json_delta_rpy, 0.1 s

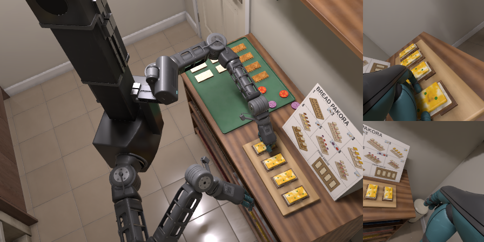R 451 -251 1134, 0 0 -100, 100 0 0, 96, tips 15 -12 123, 21 106 124, 4 106 125, -13 107 122. L 538 137 832, 0 1 -100, -56 83 1, 26, tips 16 -19 106, 17 -75 107, 7 -44 65, -11 -42 57. Base. Camera 541 -691 2404, -23 49 -84, 97 21 -14

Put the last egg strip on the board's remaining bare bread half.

{"left": {"grip": 0.26, "thumb": {"thumb_x": 0.0, "thumb_y": 2.5, "thumb_z": 0.8}, "index": {"index_x": 0.0, "index_y": -2.0, "index_z": 0.5}}}
